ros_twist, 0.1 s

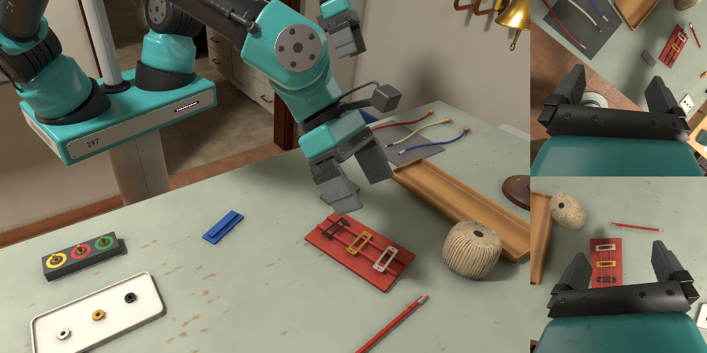R 838 -31 964, 70 1 -71, 13 -98 12, 94. L 587 287 1020, 56 -6 -83, 33 -90 29, 94. Camera 1026 -405 1289, -57 55 -61, 70 71 0

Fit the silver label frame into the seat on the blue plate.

right_twist: {linear: {x: 0.114, y: 0.136, z: -0.168}, angular: {x: 0.40, y: -0.20, z: -0.24}}
right_gripper: {position: 0.094}
left_twist: {linear: {x: 0.000, y: 0.000, z: 0.000}, angular: {x: 0.00, y: 0.00, z: 0.00}}
left_gripper: {position: 0.094}
